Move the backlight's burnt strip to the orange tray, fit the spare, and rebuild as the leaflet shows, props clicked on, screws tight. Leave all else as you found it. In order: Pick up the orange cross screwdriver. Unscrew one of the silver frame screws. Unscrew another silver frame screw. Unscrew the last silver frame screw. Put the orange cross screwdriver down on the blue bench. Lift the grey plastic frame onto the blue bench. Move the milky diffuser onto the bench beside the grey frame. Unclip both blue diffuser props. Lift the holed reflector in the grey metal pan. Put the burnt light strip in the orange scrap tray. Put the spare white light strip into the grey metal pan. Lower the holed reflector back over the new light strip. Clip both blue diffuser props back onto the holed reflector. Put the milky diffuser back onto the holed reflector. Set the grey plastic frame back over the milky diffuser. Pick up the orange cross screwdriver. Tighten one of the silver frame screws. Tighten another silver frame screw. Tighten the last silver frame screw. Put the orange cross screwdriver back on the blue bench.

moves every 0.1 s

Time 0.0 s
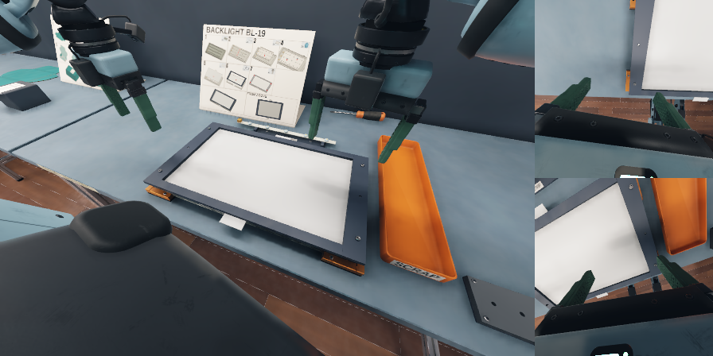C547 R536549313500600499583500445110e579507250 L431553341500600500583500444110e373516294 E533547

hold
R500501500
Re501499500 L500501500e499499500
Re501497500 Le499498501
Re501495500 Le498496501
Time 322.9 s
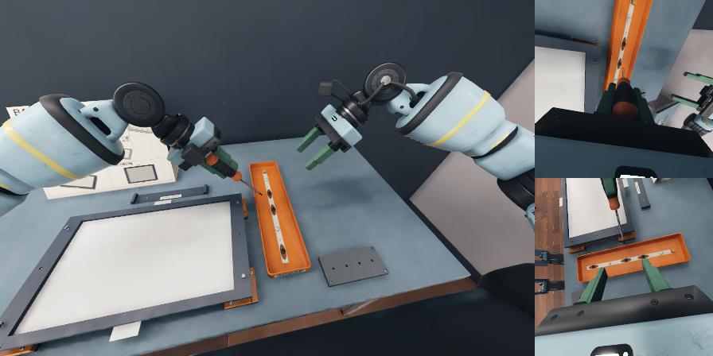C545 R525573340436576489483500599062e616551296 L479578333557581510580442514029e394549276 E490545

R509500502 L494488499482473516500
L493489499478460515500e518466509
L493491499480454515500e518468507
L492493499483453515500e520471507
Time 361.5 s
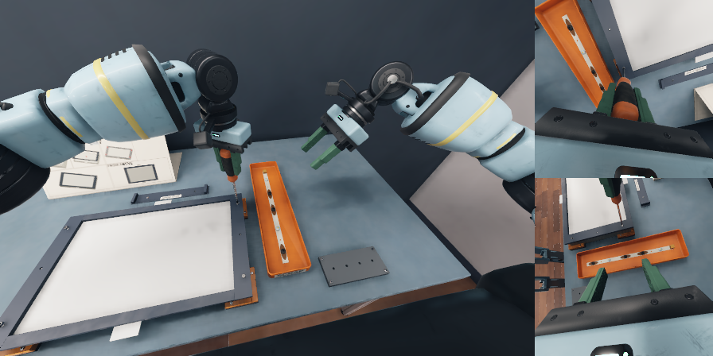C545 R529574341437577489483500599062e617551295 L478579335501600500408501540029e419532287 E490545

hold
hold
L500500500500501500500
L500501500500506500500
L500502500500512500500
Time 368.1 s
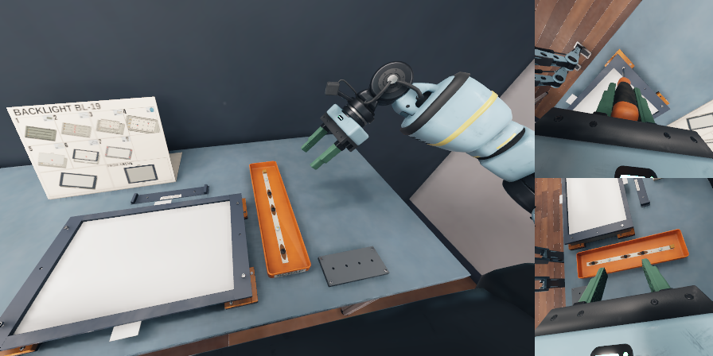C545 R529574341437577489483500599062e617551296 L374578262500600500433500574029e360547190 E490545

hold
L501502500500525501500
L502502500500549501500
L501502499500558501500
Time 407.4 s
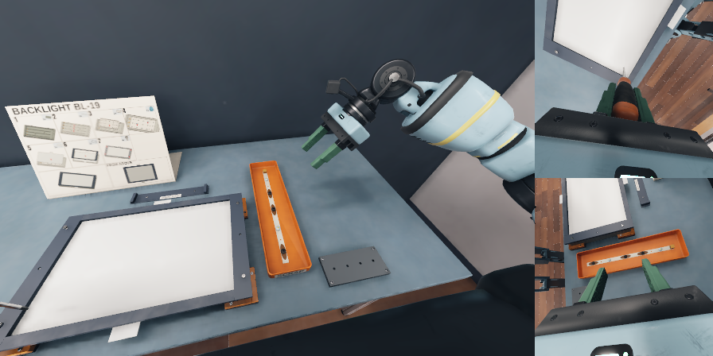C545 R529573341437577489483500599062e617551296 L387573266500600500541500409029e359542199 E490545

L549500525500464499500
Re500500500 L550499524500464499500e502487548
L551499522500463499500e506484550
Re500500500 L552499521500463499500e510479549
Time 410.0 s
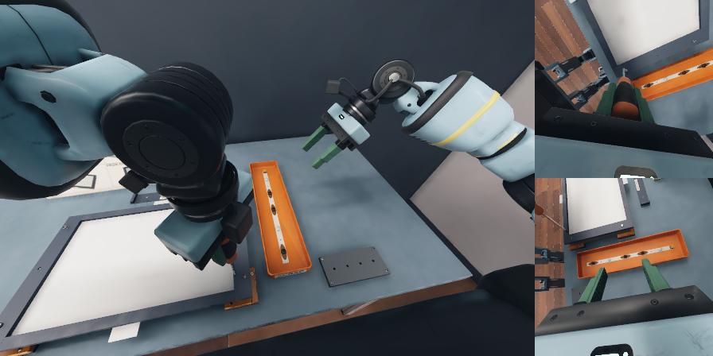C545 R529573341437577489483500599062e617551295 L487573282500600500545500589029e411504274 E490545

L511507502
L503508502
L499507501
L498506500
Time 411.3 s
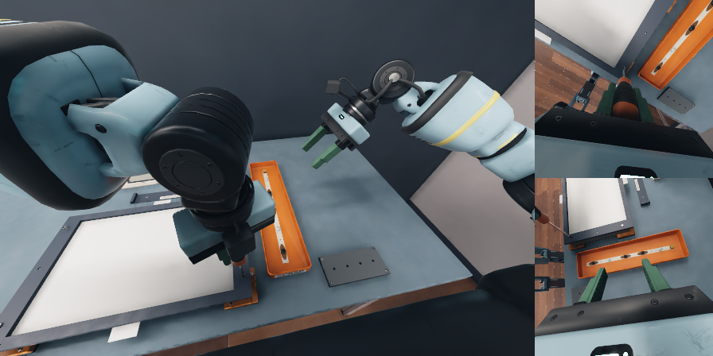C545 R529573341437577489483500599062e617551295 L489577281500600501592500540029e413510278 E490545

L496502499499560500500e495516505
L496502500499560501500
L496502501499560501500
L497502502500560501500
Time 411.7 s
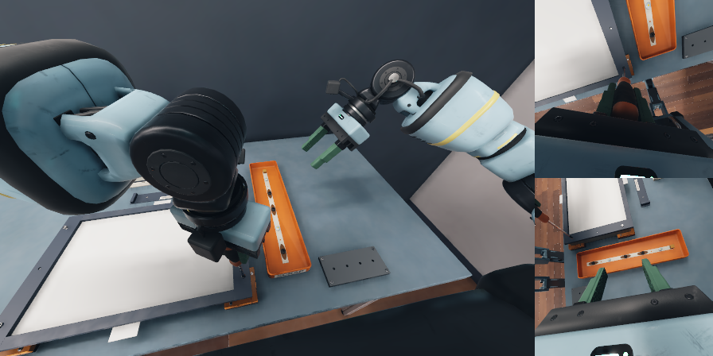C545 R529573341437577489483500599062e617551295 L488577282501600500588499453029e411518280 E490545

L497502503500560502500e501514505
L498502503500560502500
L499502503501560501500
L500502503501560501500e503511504
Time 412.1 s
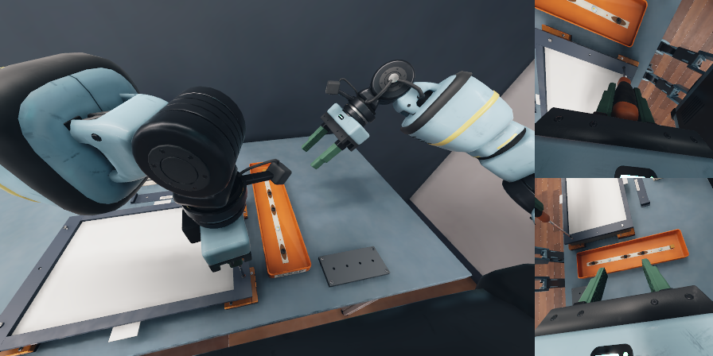C545 R529573341437577489483500599062e617551296 L488577282500600500519500402029e410525283 E490545

L500502502501560501500
L500502502501559501500
L500502502501559501500
L499502503500558501500e501512503
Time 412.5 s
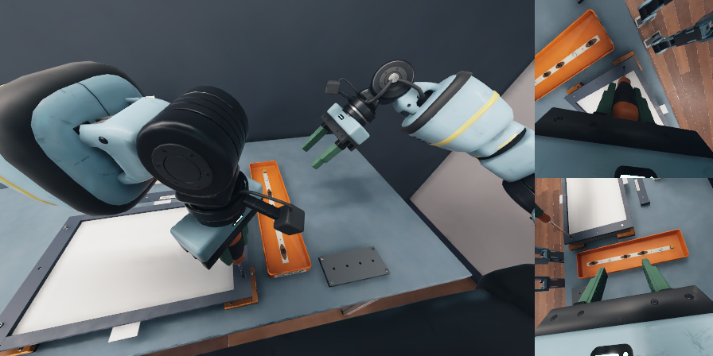C545 R529573341437577489483500599062e617551295 L488577283500600500436500423029e411530284 E490545

L499502503500558500500
L500502502500559501500
L501502502501560501500e504509503
L501502501501560501500
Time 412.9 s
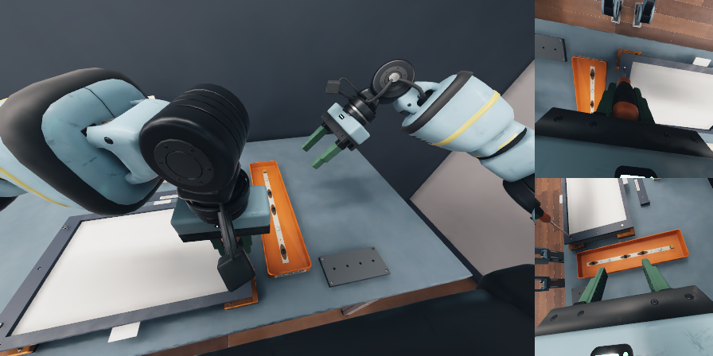C545 R529573341437577489483500599062e617551295 L489577283500600499400500501029e412534285 E490545

L501502501501560501500
L501501501501558501500e504507502
L500497501501538501500
L500493501501512501500e498485498
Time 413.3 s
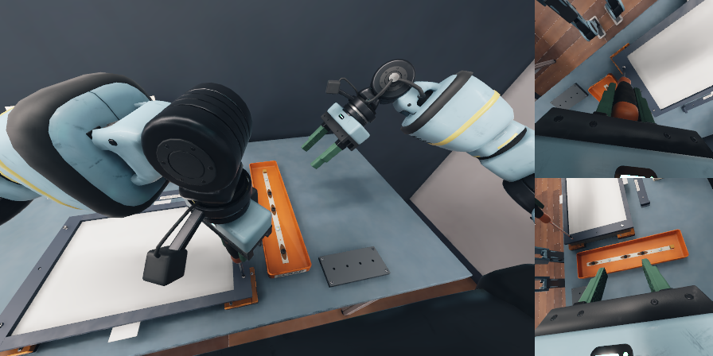C545 R529573341437577489483500599062e617551295 L489577283500600500422500562029e414537286 E490545

L499493501501480500500e497475495
L499496500500455499500e495481495
L498498499500443499500e496487496
L498500500500441500500
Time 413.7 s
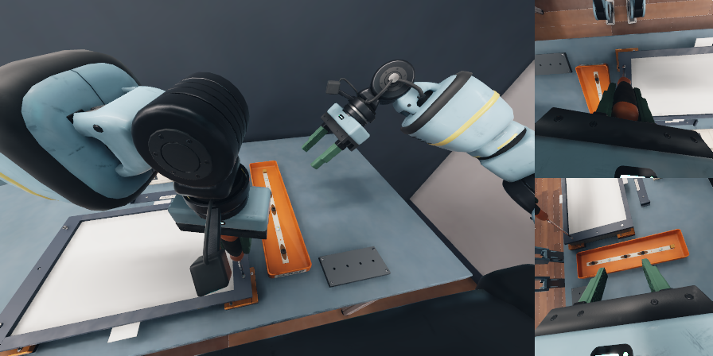C545 R529573340437577489483500599062e617551295 L488575283500600501400500501029e412529284 E490545

L498500500500441500500e497487496
L499500499500441500500
L498500498500441500500e497485495
L499500498500441499500
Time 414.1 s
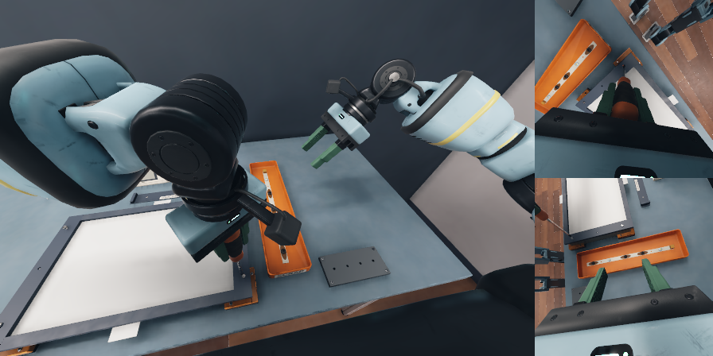C545 R529573340437577489483500599062e617551295 L488575283499600500428500430029e411523282 E490545

L499500499501443499500
L499501498500446500500
L500500498500446500500
L501500498500443499500
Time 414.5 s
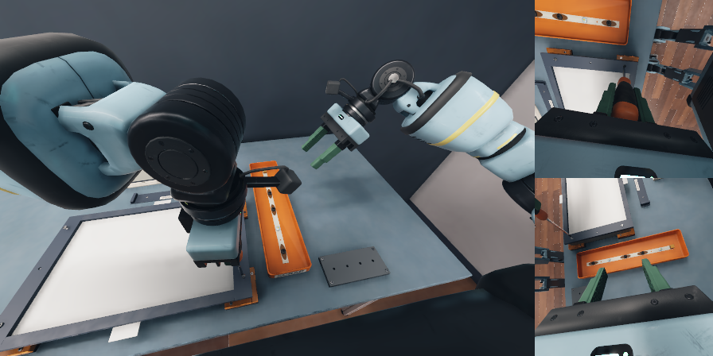C545 R529573341437577489483500599062e617551295 L487576282499600500504500400029e411519281 E490545

L501500498500441499500
L501500499500441500500
L502500499500441500500e504483494
L502500499500440499500
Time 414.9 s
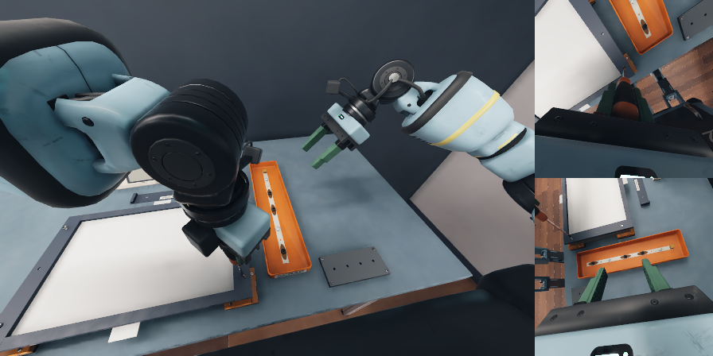C545 R529573340437577489483500599062e617551295 L488575282500600500586500449029e412512278 E490545

L502500499501440499500e504481492
L502500500501441500500
L502500500500441500500
L502501501500441499500e506481491
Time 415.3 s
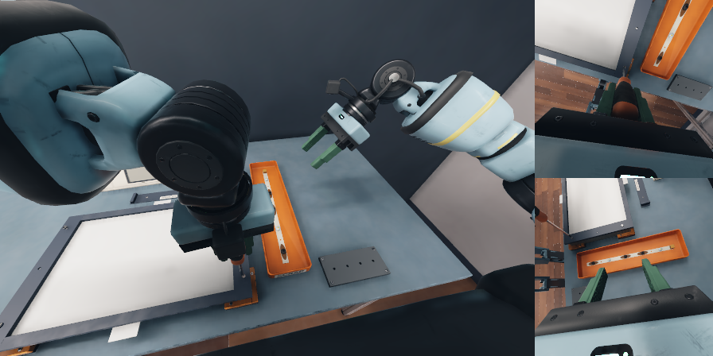C545 R529573341437577489483500599062e617551295 L489576282500600500593500535029e414505276 E490545

L502500501501441499500
L501500501501441499500
L500502501500456500500
L500505501500480500500
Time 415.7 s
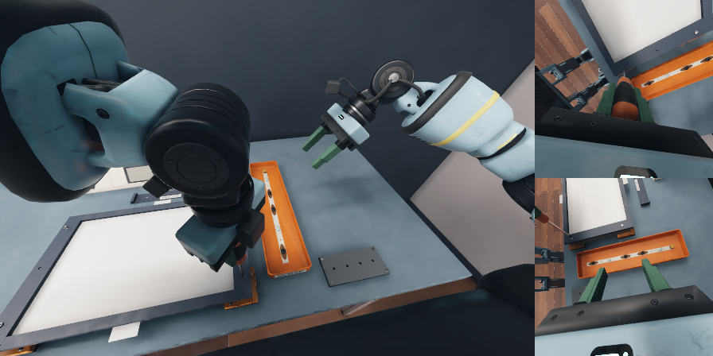C545 R529573341437577489483500599062e617551296 L489576282500600500549500587029e417498272 E490545

L501505500500495500500e503497499
hold
hold
L499502500
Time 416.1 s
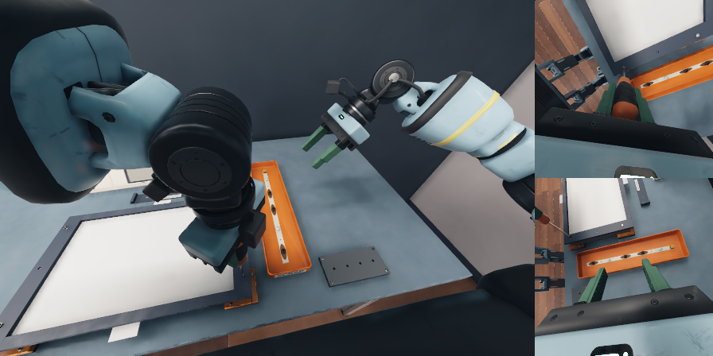C545 R529573341437577489483500599062e617551295 L490577282500600500545500589029e418497272 E490545

hold
L499502500500516500500
L499502499500540500500
L498502499500556500500e492520510
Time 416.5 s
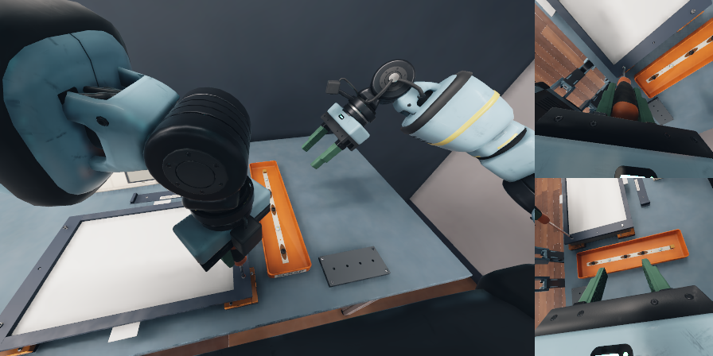C545 R529573341437577489483500599062e617551295 L489577282500600501575500566029e416500273 E490545

L498502499499560501500
L498502500500560501500e494519509
L497502500500561501500
L497502501500561501500e495519508
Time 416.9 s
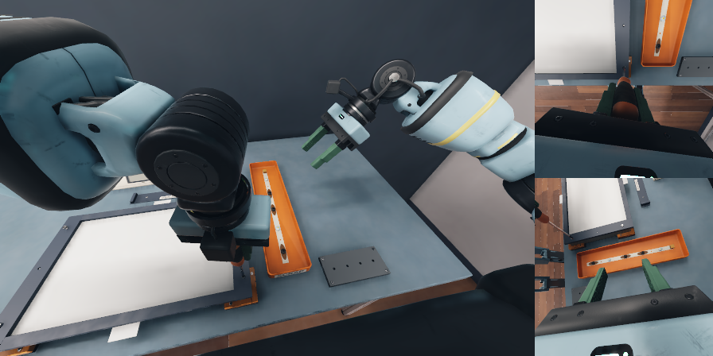C545 R529573341437577489483500599062e617551295 L489577281500600501600500494029e413508277 E490545

L497502501500560501500
L497502502500560501500e496517506
L497502502500561501500
L498502502500561501500
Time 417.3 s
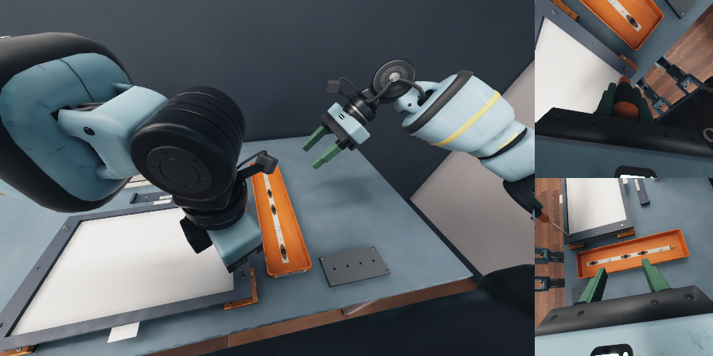C545 R529572340437577489483500599062e617551295 L488577282500600500548500412029e411515279 E490545

L498502502500560501500e499514505
L499502503500560501500
L499502503500561501500
L499502503500561501500e502515505
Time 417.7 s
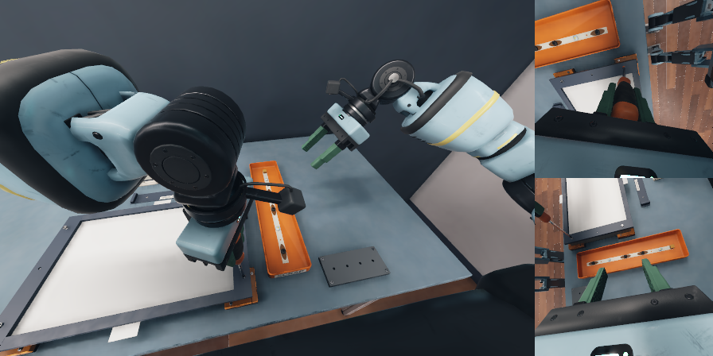C545 R529573341437577489483500599062e617551295 L488577283500600500461500408029e410523282 E490545

L500502502500560501500
L500502502501560501500
L500502502501561501500e502513504
L501502502500561501500
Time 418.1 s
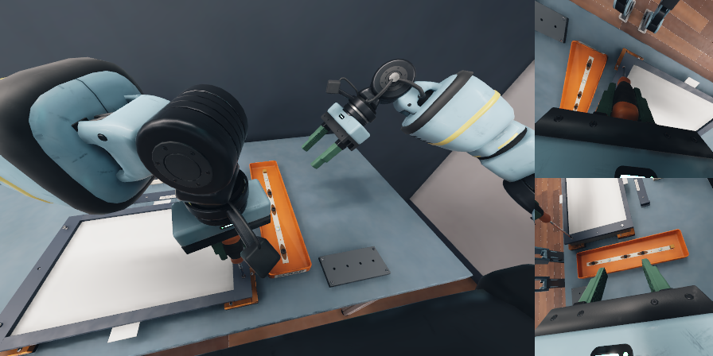C545 R529572340437577489483500599062e617551295 L488577283500600500404500472029e411528284 E490545

L501502502500560501500e502509503
L501502501501561501500
L501502500501561501500
L500499500501545501500
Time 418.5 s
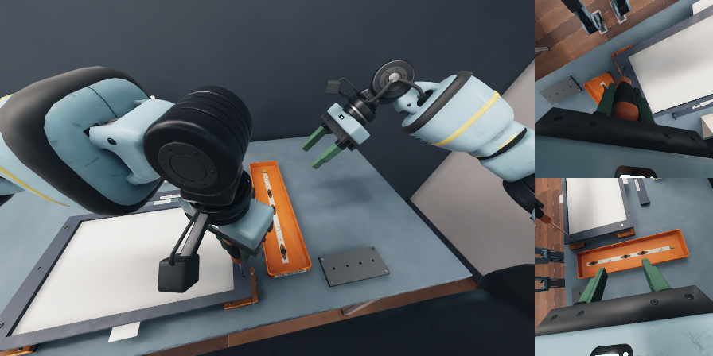C545 R529573341437577489483500599062e617551295 L489577283500600500417500555029e413533285 E490545

L499494501500520500500
L499492501500490500500
L499495500501462500500e499486497
L499498500501446500500e497484496
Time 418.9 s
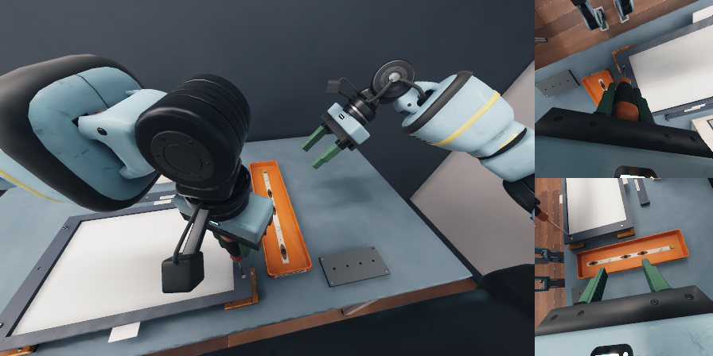C545 R529573341437577489483500599062e617551295 L489575283500600501404500530029e413531285 E490545

L498499500500441500500
L498500500500441500500
L498500499500441499500e496486495
L498501498500441499500
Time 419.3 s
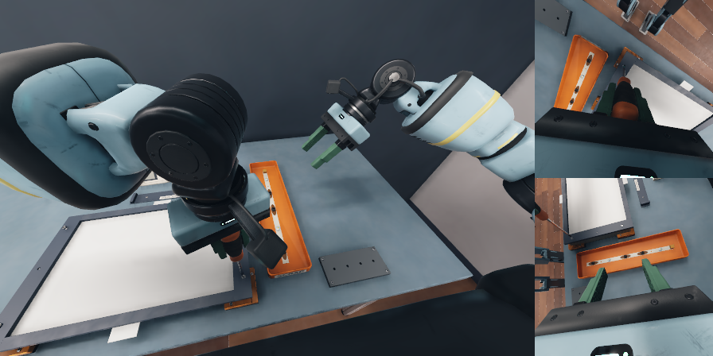C545 R529573340437577489483500599062e617551295 L488575283500600500417500444029e411525283 E490545

L499500498500440499500
L500500499500440500500e500484495
L500500499500441500500
L500500498500441500500
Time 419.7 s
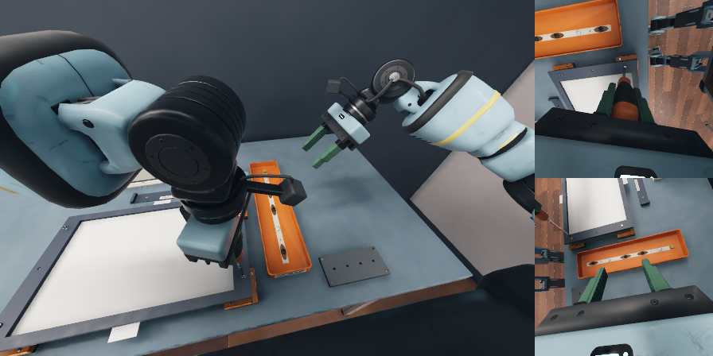C545 R529572340437577489483500599062e617551295 L488575282500600500492500400029e411519281 E490545

L500500498500440499500e500485494
L501500498500440499500
L501500498500441500500
L502501499500441500500e505481493
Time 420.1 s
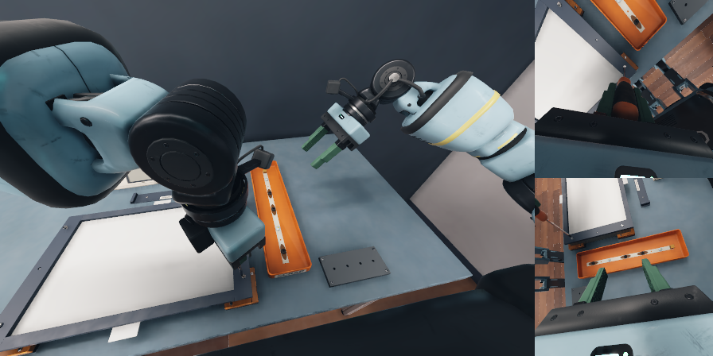C545 R529573341437577489483500599062e617551295 L488576282500600500573500431029e411513278 E490545

L502500499501440499500
L502500499501440499500
L502500499500441499500e506482492
L502500501500441500500
